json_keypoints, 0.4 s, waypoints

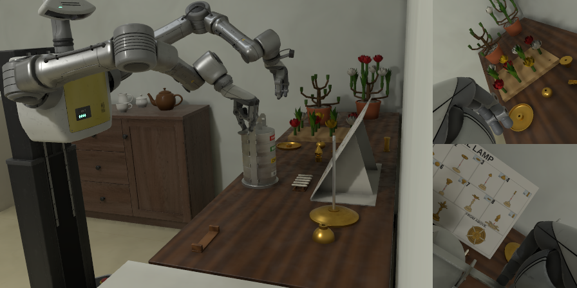R 641 125 228, 2 4 -100, 100 -4 2, 0, tips 17 39 134, 17 59 136, 7 48 68, -11 42 66. L 663 486 279, 0 0 -100, -1 -100 0, 39, tips 14 -23 134, 25 -79 135, 7 -79 135, -11 -80 131. Base. Camera 1075 -1164 531, -38 89 -25, 92 37 -7
{"right": {"points": [639.2, 120.2, 348.2, 631.5, 125.4, 228.1, 651.5, 124.5, 228.5], "thumb": [16.6, 38.6, 133.9], "index": [17.4, 59.3, 135.8], "middle": [6.6, 48.4, 68.2], "ring": [-11.5, 41.8, 65.6]}, "left": {"points": [663.3, 486.2, 399.0, 662.8, 456.3, 279.0, 663.7, 515.8, 278.9], "thumb": [14.0, -23.0, 134.2], "index": [25.0, -78.6, 135.5], "middle": [6.6, -78.6, 135.4], "ring": [-10.9, -79.7, 131.3]}, "base": [0.0, 0.0, 0.000]}

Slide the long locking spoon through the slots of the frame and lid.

{"right": {"points": [639.2, 147.8, 347.5, 631.6, 153.1, 227.5, 651.6, 152.2, 227.8], "thumb": [17.6, 53.7, 129.0], "index": [19.6, 45.1, 130.3], "middle": [6.6, 48.3, 67.9], "ring": [-11.5, 41.7, 65.5]}, "left": {"points": [663.3, 485.8, 399.1, 662.8, 456.1, 279.1, 663.7, 515.4, 279.1], "thumb": [13.9, -22.7, 134.2], "index": [24.5, -78.5, 135.5], "middle": [6.6, -78.8, 135.4], "ring": [-10.9, -79.6, 131.3]}, "base": [0.1, 0.0, 0.000]}
